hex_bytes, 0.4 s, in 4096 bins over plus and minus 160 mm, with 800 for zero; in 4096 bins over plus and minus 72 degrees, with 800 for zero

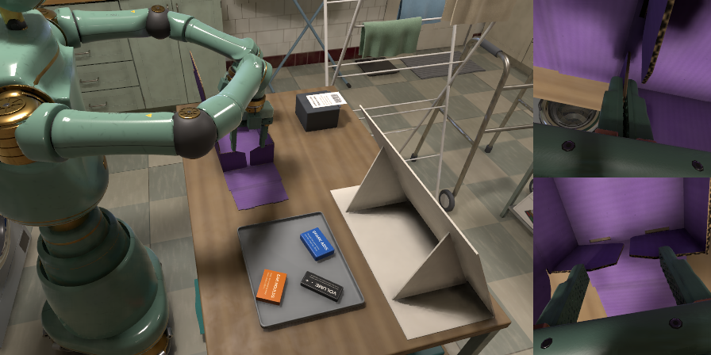R -53 638 829, -10 99 -4, 94 11 31, 71. L -142 675 1036, -40 91 -12, 28 0 -96, 2. Base. Camera 726, 0 68 74, 100 0 0

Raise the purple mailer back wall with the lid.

7FF7FD83A7797FD8085AC7FC7FF7F6800800800FFF800800800
